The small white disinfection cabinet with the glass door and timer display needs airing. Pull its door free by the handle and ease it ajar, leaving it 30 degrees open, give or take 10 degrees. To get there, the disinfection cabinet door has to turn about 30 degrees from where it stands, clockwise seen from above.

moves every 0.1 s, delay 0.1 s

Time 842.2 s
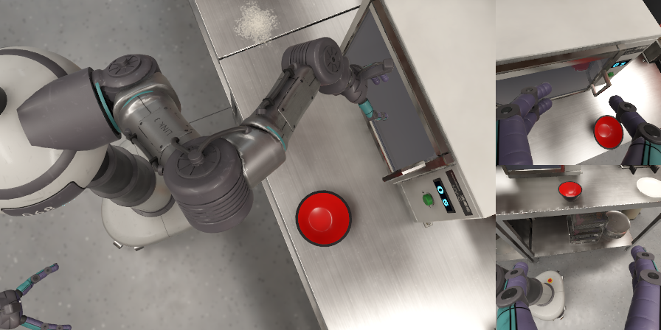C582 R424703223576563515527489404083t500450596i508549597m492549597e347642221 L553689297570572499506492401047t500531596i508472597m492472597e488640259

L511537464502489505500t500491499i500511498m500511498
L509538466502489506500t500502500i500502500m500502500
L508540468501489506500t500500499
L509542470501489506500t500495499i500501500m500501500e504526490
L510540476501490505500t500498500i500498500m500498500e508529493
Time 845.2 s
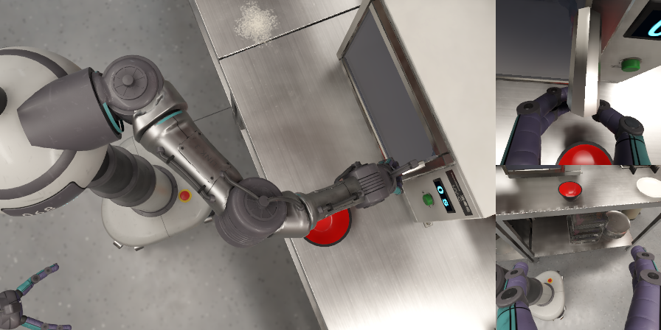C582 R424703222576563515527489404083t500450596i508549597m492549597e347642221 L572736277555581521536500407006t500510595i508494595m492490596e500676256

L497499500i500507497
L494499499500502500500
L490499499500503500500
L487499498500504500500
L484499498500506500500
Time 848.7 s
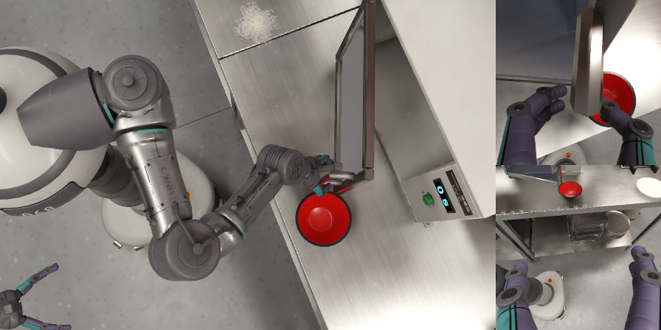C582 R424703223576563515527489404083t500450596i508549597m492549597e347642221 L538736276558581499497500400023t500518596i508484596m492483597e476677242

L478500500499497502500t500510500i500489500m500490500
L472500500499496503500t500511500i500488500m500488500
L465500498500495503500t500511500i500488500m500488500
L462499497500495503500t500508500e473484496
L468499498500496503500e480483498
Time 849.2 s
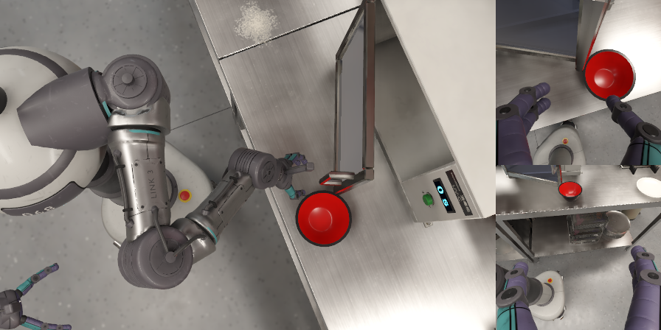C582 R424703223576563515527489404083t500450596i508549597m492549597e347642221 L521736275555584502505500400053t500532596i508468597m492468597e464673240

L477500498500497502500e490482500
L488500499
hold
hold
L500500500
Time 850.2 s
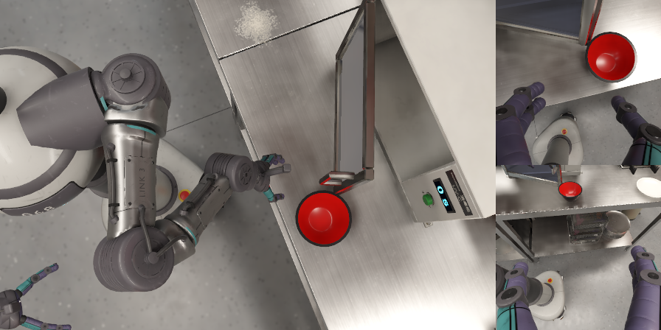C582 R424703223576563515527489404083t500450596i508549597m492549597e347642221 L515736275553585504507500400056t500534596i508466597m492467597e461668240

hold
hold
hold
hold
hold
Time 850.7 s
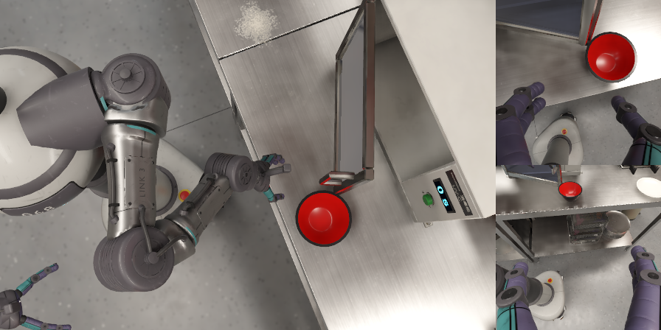C582 R424703223576563515527489404083t500450596i508549597m492549597e347642221 L515736275553585504507500400056t500534596i508466597m492467597e461668240

hold
hold
hold
hold
hold
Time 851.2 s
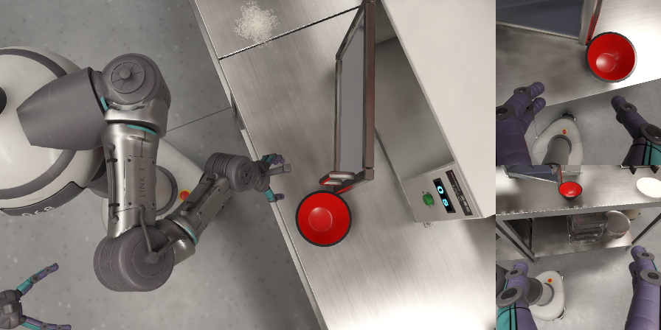C582 R424703223576563515527489404083t500450596i508549597m492549597e347642221 L515736275553585504507500400056t500534596i508466597m492467597e461668240

done
